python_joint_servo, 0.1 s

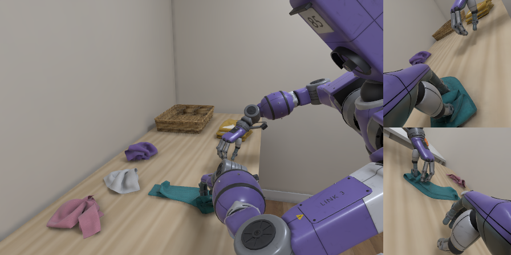R joints 79 87 -71 99 132 -36 -65, 468 -359 868, 14 15 -98, 67 71 21, 28, tips 15 25 124, 21 68 125, 4 69 125, -12 69 122. L joints 87 26 -82 104 38 -47 31, 489 -95 828, 12 -16 -98, -57 79 -20, 26, tips 14 -39 124, 20 -76 129, 5 -84 129, -12 -83 127. Torso joints 396. Base. Camera 354 653 1333, 25 -92 -30, -97 -26 -3
right.servo_j([1.385, 1.518, -1.239, 1.720, 2.298, -0.634, -1.136])
right.gripper.move(0.028)
right.move_thumb(0.015, 0.025, 0.124)
right.move_index(0.021, 0.068, 0.125)
right.move_middle(0.004, 0.069, 0.125)
right.move_ring(-0.012, 0.069, 0.122)
left.servo_j([1.525, 0.449, -1.430, 1.820, 0.662, -0.818, 0.545])
left.gripper.move(0.026)
left.move_thumb(0.014, -0.039, 0.124)
left.move_index(0.020, -0.076, 0.129)
left.move_middle(0.005, -0.084, 0.129)
left.move_ring(-0.012, -0.083, 0.127)
torso.move(0.396)
base.move(0.000, 0.000, 0.000)

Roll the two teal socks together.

right.move_middle(0.004, 0.068, 0.125)
left.servo_j([1.520, 0.428, -1.425, 1.790, 0.655, -0.796, 0.541])
left.gripper.move(0.029)
left.move_index(0.020, -0.080, 0.129)
left.move_middle(0.005, -0.089, 0.129)
left.move_ring(-0.012, -0.088, 0.126)
